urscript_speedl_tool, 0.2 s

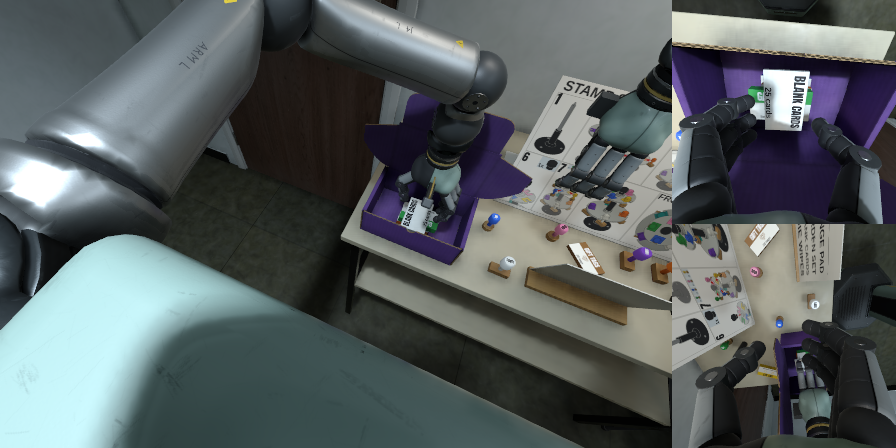R 410 403 331, 1 100 0, -49 0 -87, 42, tips 0 -31 145, 23 29 146, 0 29 147, -23 29 147. L 193 574 386, 1 100 0, -90 1 43, 65, tips 0 42 145, 23 -41 146, 0 -40 146, -23 -40 146. Base. Head 25 60. Camera 665, 0 87 50, 100 0 0

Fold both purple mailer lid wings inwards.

speedl(in_tool([-0.193, -0.076, 0.000, 0.00, -0.01, -0.19]), a=5) # right
rq_move(171) # right
set_thumb([0.000, 0.000, 0.000]) # right
set_index([0.000, 0.000, 0.000]) # right
set_middle([0.000, 0.000, 0.000]) # right
set_ring([0.000, 0.000, 0.000]) # right
speedl(in_tool([-0.002, 0.022, -0.199, -0.01, 0.00, 0.18]), a=5) # left
rq_move(163) # left
set_thumb([0.000, -0.031, 0.000]) # left
set_index([0.000, 0.035, 0.000]) # left
set_middle([0.000, 0.034, 0.000]) # left
set_ring([0.000, 0.034, 0.000]) # left
set_base([0.000, 0.000, 0.00])
set_head([0.00, 0.00])
